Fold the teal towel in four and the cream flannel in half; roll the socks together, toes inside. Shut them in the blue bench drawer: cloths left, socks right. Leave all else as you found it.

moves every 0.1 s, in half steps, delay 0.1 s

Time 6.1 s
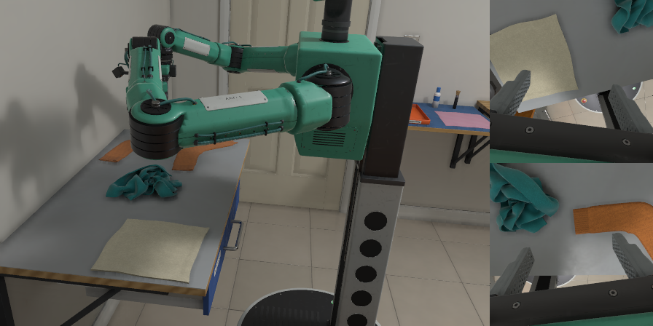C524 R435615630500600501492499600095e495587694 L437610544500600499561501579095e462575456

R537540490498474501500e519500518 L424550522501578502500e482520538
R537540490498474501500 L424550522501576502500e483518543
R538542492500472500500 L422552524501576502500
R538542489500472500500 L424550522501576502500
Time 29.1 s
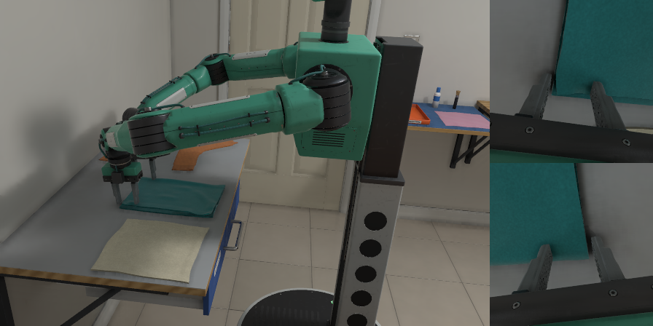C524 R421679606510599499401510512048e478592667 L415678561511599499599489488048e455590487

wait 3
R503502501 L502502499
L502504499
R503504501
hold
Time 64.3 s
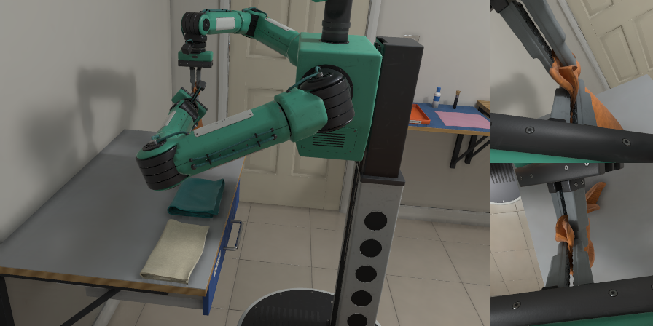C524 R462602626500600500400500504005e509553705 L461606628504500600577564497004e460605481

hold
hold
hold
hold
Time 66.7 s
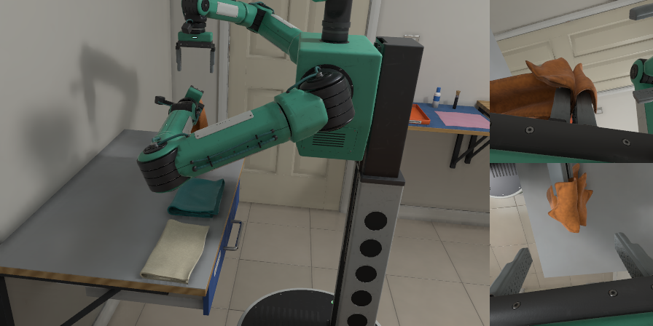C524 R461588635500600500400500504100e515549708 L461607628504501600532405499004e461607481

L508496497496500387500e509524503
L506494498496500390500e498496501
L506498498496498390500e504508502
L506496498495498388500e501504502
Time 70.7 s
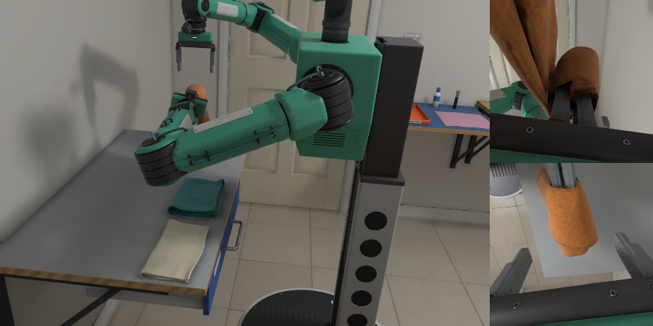C524 R461588635500600500400500504100e515549708 L460607628504500600401489504004e460604481

L506496498497500391500
L503498498496500387500
L503498498495500388500
L503498498495498388500
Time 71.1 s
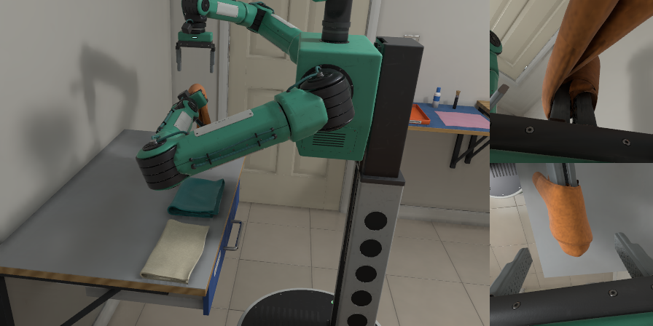C524 R461588635500600500400500504100e515549708 L461607628505500600422562504004e460605481

L503496498497498413500
L501498497499500455500
L501498497
hold
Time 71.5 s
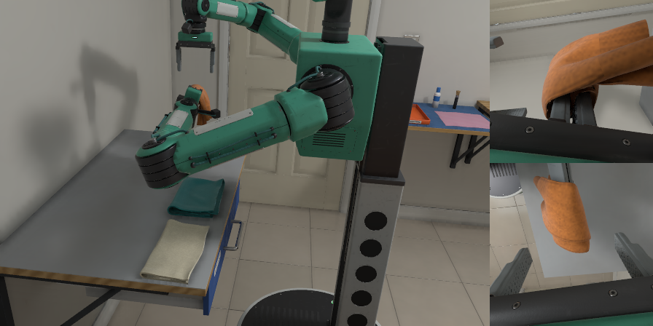C524 R461588635500600500400500504100e515549708 L461606628504500600471596501004e460605481

hold
hold
hold
L504496495
R503496498
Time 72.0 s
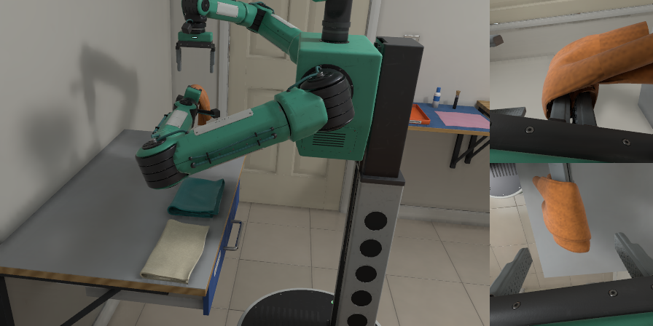C524 R461588635500600500400500504100e515549708 L461606628504500600471596501004e460605481

hold
hold
hold
R502532496
R502564496
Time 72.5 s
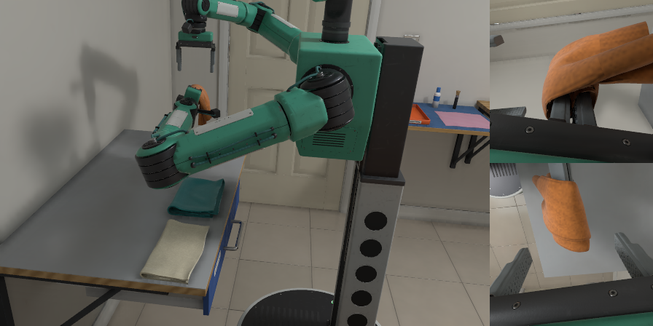C524 R461588635500600500400500504100e515549708 L461606628504500600471596501004e460604480

R503582498
R502578496500500500494
R504574495
R504566495500500500460e496522501
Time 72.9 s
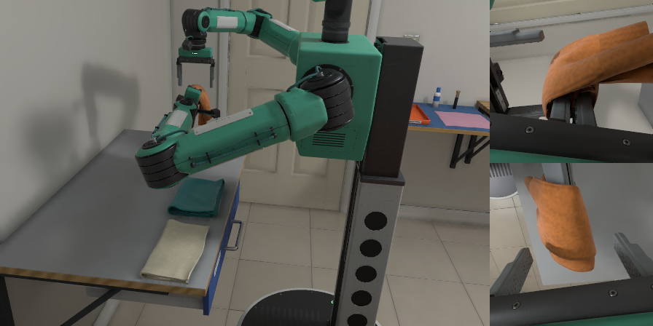C524 R461603635500600500400500504094e515555710 L461606628504500600471596501004e460604480

R504544495501500502460
R502522496501500502460
R501506497500500500490
R501500497500500500490
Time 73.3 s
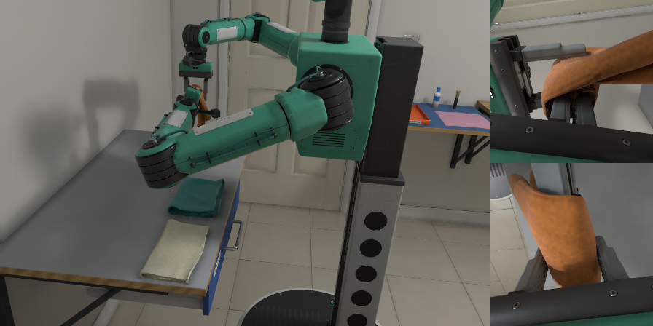C524 R462613634500600500400500504044e515559710 L461606628504500600471596501004e460604480

R502498499500500500490
R502498499500500500490
R501498497500502500490
R502498496501502502490
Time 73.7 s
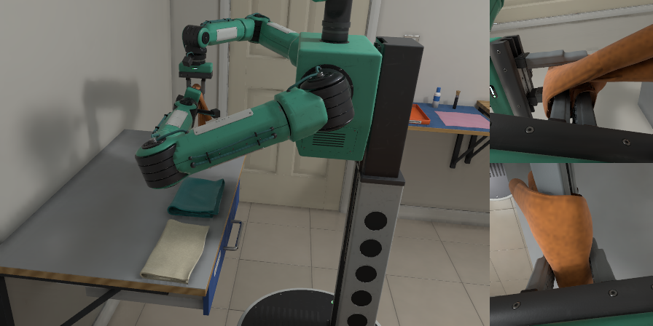C524 R462613635500600500400500504029e515559710 L461606628504500600471596501004e460604480

R502498496501500502490
R502498496498500501490
R501498497498500501490
R501498497500500500490
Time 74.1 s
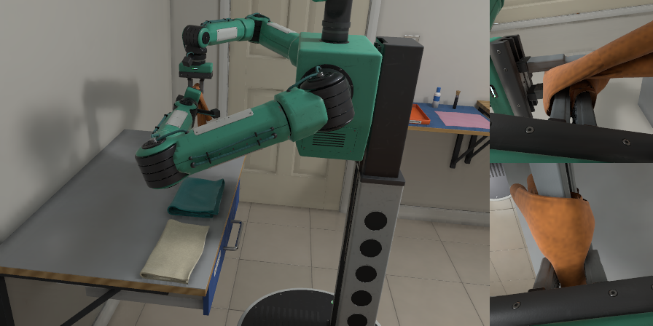C524 R462613635500600500400500505024e515559710 L461606628504500600471596501004e460604480

R501498497500500500490
R502498496501500502490
R502498496501500502540
R502498499500498500540
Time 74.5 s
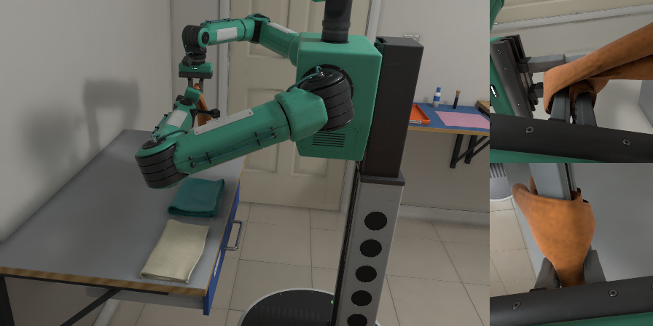C524 R462613635500600500400500505022e515559710 L461606628504500600471596501004e460604480

R500498500498498501536
R501498504
R503498508
R503498508
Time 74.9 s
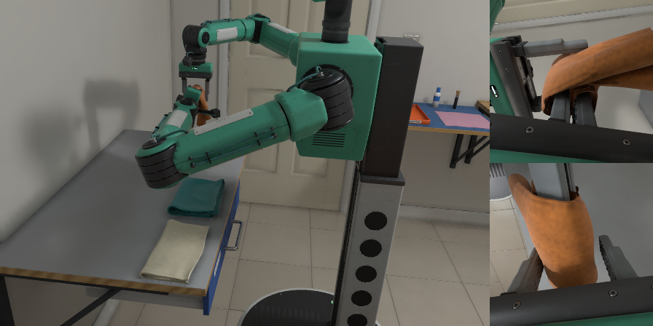C524 R461613635500600500400500504065e516559710 L461606628504500600471596501004e460604480

R503498505
hold
hold
R502498499500500500460
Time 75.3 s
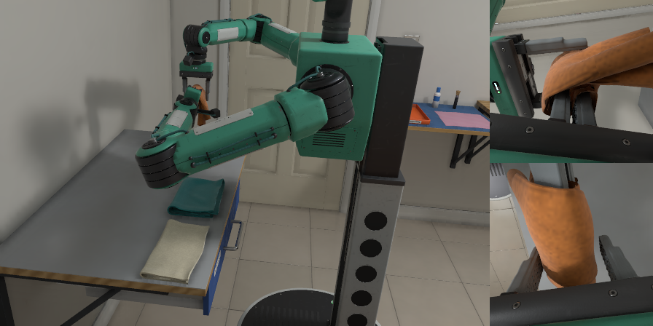C524 R462613637500600500400500504065e517560711 L461606628504500600471596501004e460604480

R502498499500500500460
R503498498500500500460
R502496496500500500490
R501496497501500502491
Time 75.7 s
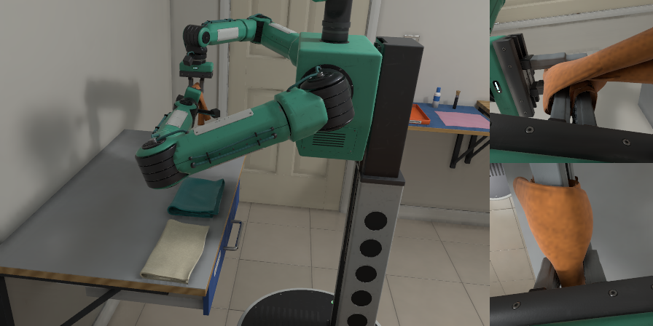C524 R462614637500600499400500504019e517560711 L461606628504500600471596501004e460604480

R501498497501500502490
R502498496500500500490
R502498496500502500491
R502496496500500500492
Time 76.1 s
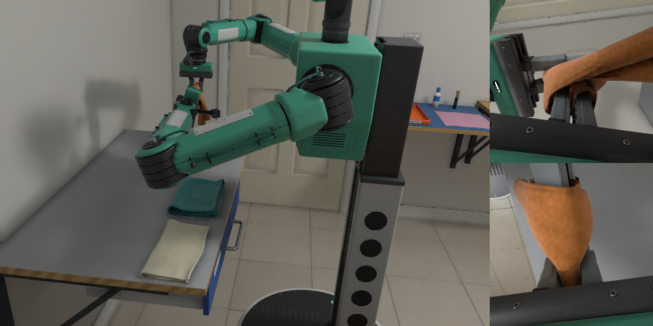C524 R462613637500600500400500504017e517560711 L461606628504500600471596501004e460604480

R502498496500500500492
hold
R501498497
hold
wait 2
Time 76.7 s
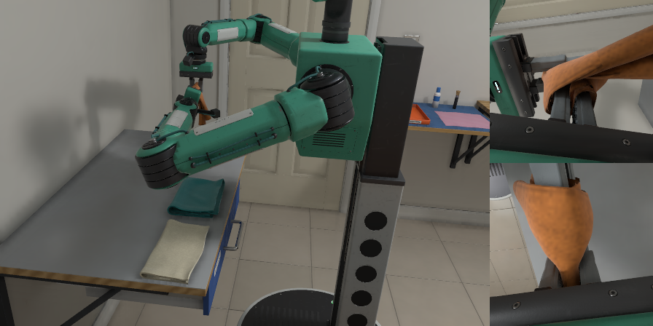C524 R462614637500600500400500504015e517560711 L461606628504500600471596501004e460604480

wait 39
L503498498500500500510
L503498493
L502498489
L501496480
L502496463
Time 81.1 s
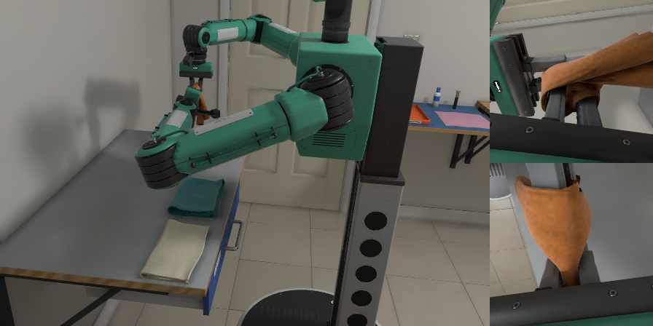C524 R462613637500600500400500504015e517560711 L461606627504500600471596501012e460604479

L501498444
L500498432
L499498431
L498498432
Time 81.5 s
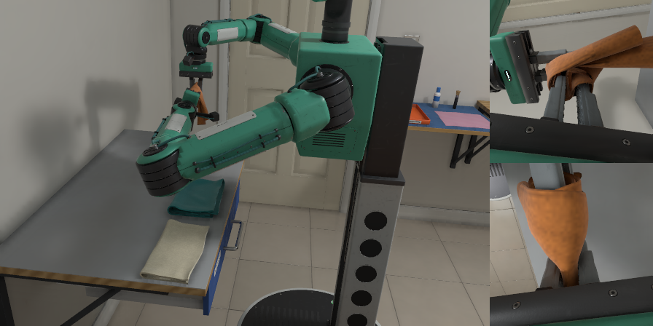C524 R461613637500600500400500504014e517560711 L461606618504500600471596501014e463605470

L499498438
L502498460
hold
hold
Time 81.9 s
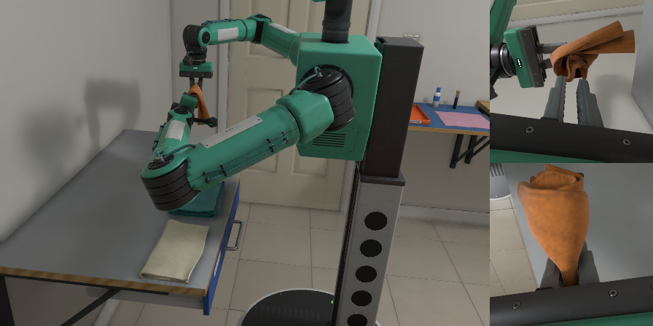C524 R462613637500600500400500505014e517560711 L460606606504500600471596501014e468605458

hold
L502498499
hold
hold
B497501500
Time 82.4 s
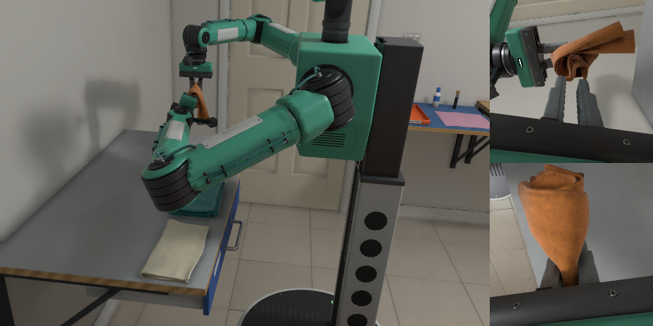C524 R462613637500600500400500504014e517560711 L460606606504500600471596501014e468606458

B488503500
B474506500
B461509499
B450511499
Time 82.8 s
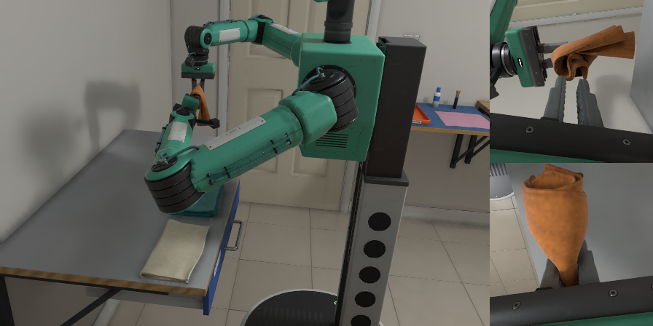C524 R465614636501600499400501504014e522560710 L464607604504500600471596501014e473605457

B442513499
B437514499
B438514499
B440513499
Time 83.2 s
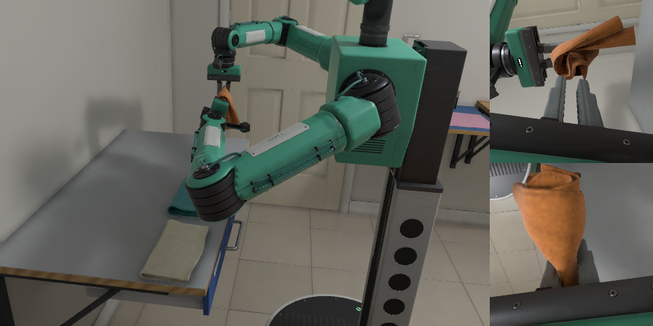C524 R489613628500600500400500505014e544560702 L488606596505500600471596501014e495605449

B447512499
B455510499
B468508500
B481504500
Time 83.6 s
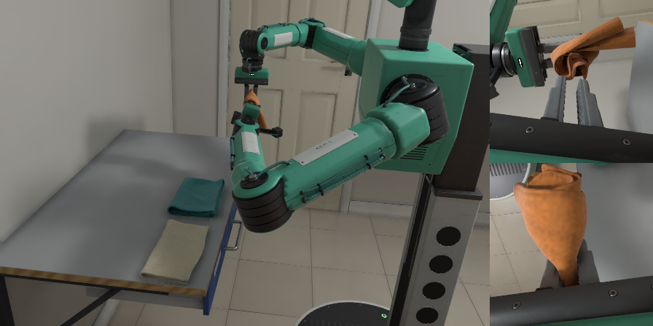C524 R511613620500600500400500505014e566560694 L510606589505500600471596501014e516606442

hold
hold
hold
hold
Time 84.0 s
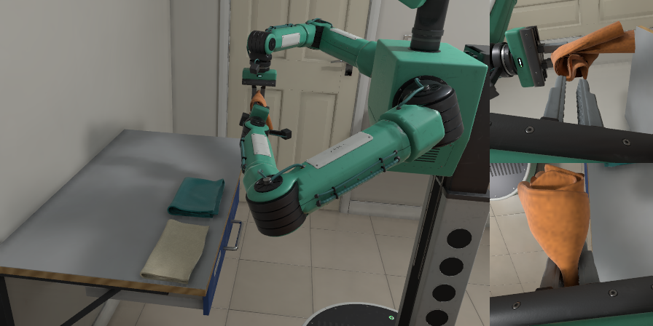C524 R515614619500600500400500505014e571560693 L514606588505500600471596501014e521606440

hold
hold
hold
hold
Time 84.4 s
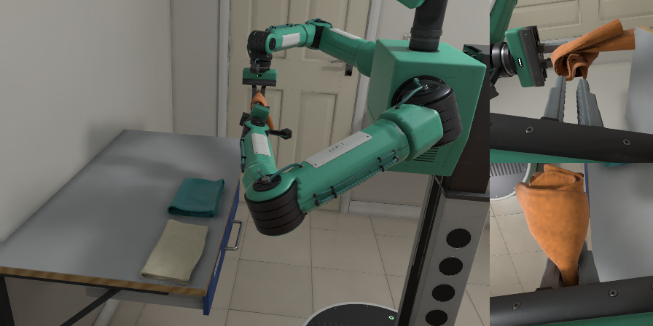C524 R516613619500600500400500505014e571560693 L514606587505500600471596501014e521606440

R502498499
hold
R503498498
L509502499499504510517
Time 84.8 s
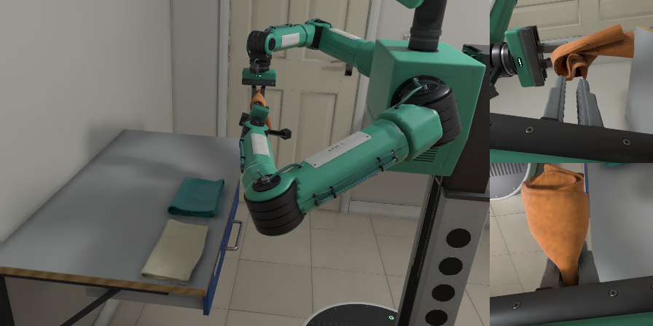C524 R515613619500600500400500505014e571560693 L514606588505500600471596501014e521606440

L534514501500514543500
L563526504501526577523
L576536502500534594500
L574542499501536598500
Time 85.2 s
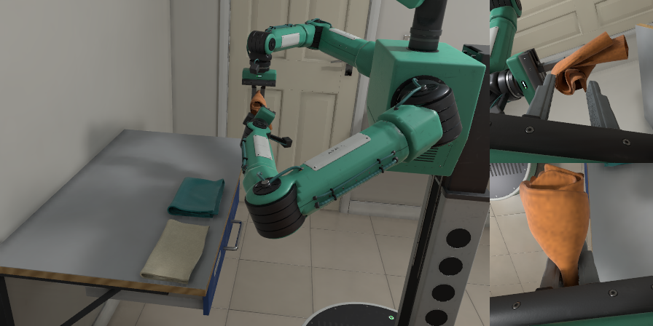C524 R515614619500600500400500505014e571560693 L520609588514503599445584505038e522608441

L567548496501536595500
L563556494503538594500
L558562490505540593500e496506515
L552566487505542593500
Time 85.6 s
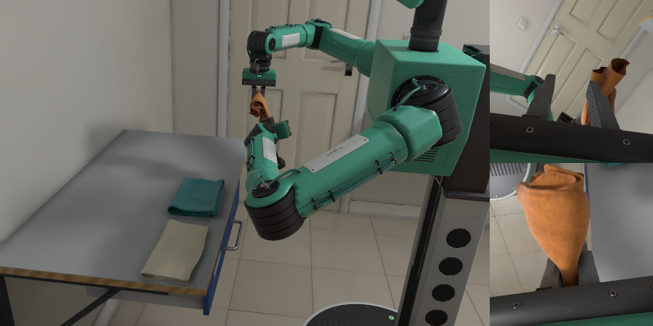C524 R515614619500600500400500505014e571560693 L534620588532518593408529527038e521611444

L544570483505544593500
L537576480502546593500
L529578478503548590500e485482520
L520580477501550588500e481474522
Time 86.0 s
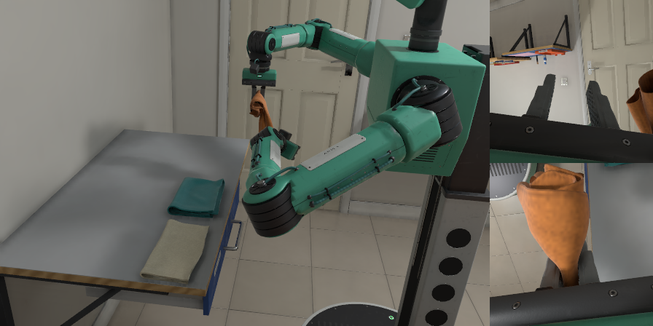C524 R515614619500600500400500505014e571560693 L543635585540541582423467554038e520610447

L509582474499552588500
L501582473496554587500
L493584471493558587500
L484580470491558583500e477468534
